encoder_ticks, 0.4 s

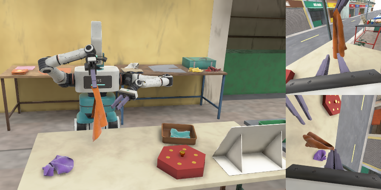R joints 122 21 -80 93 -100 94 -17, 542 -44 1193, 71 5 -71, 71 -3 70, 2. L joints 94 69 -89 136 56 -32 43, 481 86 1038, 65 -66 -38, -71 -70 -1, 31. Torso joints 287. Base. Camera 2008 -117 1606, -93 23 -30, 23 97 4
3441,2285,1139,3111,905,3112,1855,2,3118,2838,1039,3597,2680,1680,2532,31,287,0,0,2048

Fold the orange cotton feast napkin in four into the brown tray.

3441,2285,1139,3111,905,3112,1855,0,3118,2838,1039,3598,2680,1680,2532,31,287,0,0,2048
